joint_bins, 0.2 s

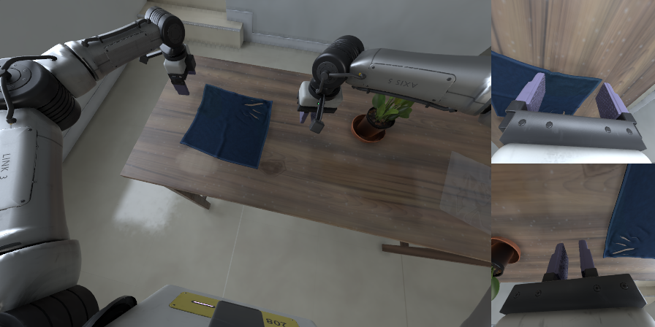R joints 111 23 -119 91 -70 70 -128, 560 -106 141, 0 0 -100, -13 99 0, 22. L joints 93 37 -103 65 97 -81 -59, 660 316 97, 0 0 -100, 100 8 0, 86. Torso joints 304. Base. Camera 215 11 568, 36 7 -93, 20 -98 0

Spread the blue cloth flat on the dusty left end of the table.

128 128 128 128 128 128 128 59 138 149 129 156 127 120 166 234 128 128 128 128
